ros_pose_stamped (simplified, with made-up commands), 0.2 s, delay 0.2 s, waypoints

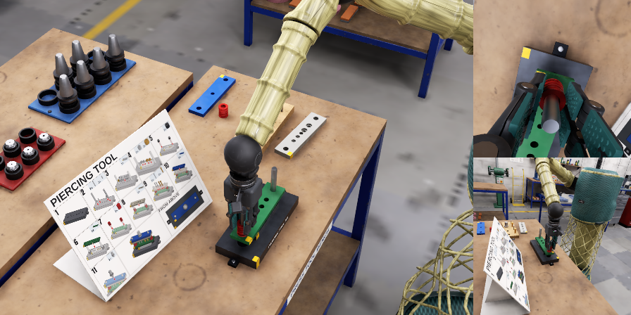R 754 157 113, -1 0 -100, 92 -38 -1, 26. Base. Camera 651 1275 1387, 8 -73 -68, -99 -10 0
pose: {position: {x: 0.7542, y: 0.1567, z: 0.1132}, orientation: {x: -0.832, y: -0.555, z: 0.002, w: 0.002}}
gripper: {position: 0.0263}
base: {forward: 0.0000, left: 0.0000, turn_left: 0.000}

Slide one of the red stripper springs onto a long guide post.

pose: {position: {x: 0.7542, y: 0.1567, z: 0.1092}, orientation: {x: -0.831, y: -0.556, z: 0.004, w: 0.001}}
gripper: {position: 0.0170}
base: {forward: 0.0007, left: 0.0000, turn_left: 0.000}
